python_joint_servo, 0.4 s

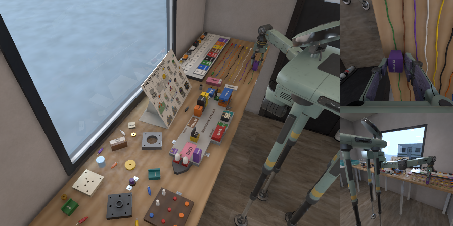R joints 87 99 -85 69 -83 98 -119, 607 -492 863, 0 0 -100, 98 20 0, 41. Torso joints 581. Base. Camera -72 1039 1814, 53 -50 -69, -69 -72 0
arm.servo_j([1.523, 1.728, -1.490, 1.206, -1.451, 1.704, -2.073])
arm.gripper.move(0.041)
torso.move(0.581)
base.move(0.000, 0.000, 0.000)

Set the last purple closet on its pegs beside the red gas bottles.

arm.gripper.move(0.023)
